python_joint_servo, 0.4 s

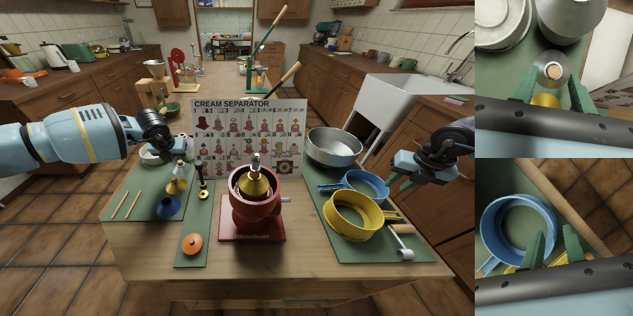R joints 129 73 -105 94 -96 78 52, 523 -503 891, 15 -10 -98, -50 -86 1, 28. L joints 125 36 -107 84 -102 63 53, 663 231 874, 38 1 -92, 1 -100 0, 46. Torso joints 379. Base. Head 0 42. Camera 208 0 1288, 74 0 -67, 0 -100 0
right.servo_j([2.259, 1.273, -1.839, 1.640, -1.672, 1.364, 0.907])
right.gripper.move(0.028)
left.servo_j([2.181, 0.633, -1.864, 1.465, -1.783, 1.097, 0.932])
left.gripper.move(0.046)
torso.move(0.379)
base.move(0.000, 0.000, 0.000)
head.move(-0.001, 0.732)

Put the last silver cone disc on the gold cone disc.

left.servo_j([2.157, 0.625, -1.868, 1.453, -1.800, 1.079, 0.939])
